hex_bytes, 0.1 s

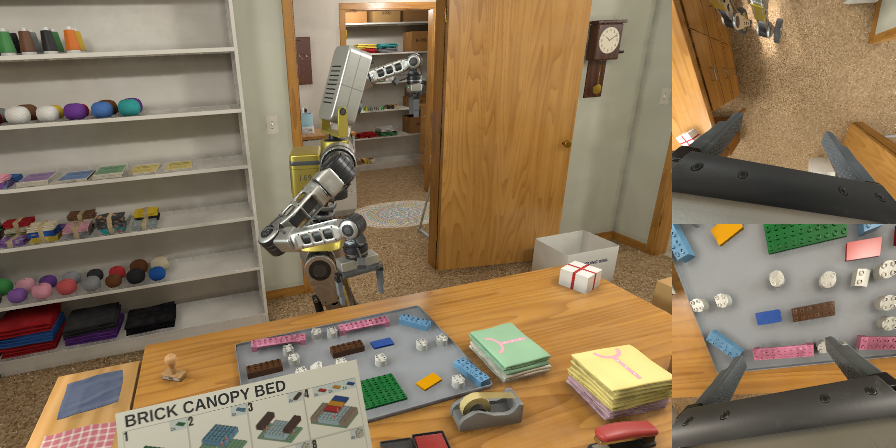R 46 632 1104, 9 99 -4, -93 7 -35, 110. L 326 228 1939, 0 100 0, -1 0 100, 110. Base. Camera 795, -2 35 94, 100 4 0

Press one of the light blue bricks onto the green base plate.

77B87D7CF7D07D882B000800800800800800800000800800800
